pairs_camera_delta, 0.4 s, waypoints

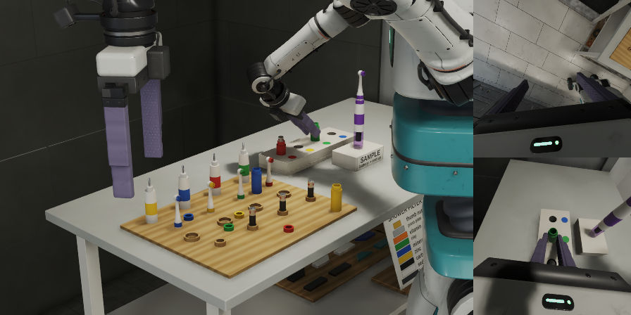R 201 -73 2129, 55 48 68, 65 26 -71, 23. L -127 12 1027, 2 93 36, 17 -36 92, 128. Base. Camera 769, -2 -93 -36

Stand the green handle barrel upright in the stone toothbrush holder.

R: position x=+0 y=+10 z=+4 grip=-23 | L: position x=+0 y=+0 z=+0 | base forward=+0 left=+0 turn_left=+0.0
